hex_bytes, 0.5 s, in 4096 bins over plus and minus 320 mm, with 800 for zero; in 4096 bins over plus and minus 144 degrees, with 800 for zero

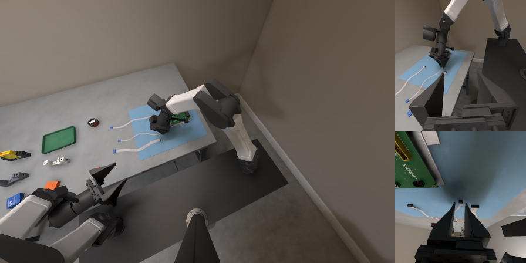R -196 666 358, -54 83 -13, 22 0 -98, 22. L -281 481 93, 68 30 67, 70 -1 -71, 75. Camera 1488, 0 88 47, 100 0 0

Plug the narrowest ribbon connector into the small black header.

803802802800800800D52800800800800800800000
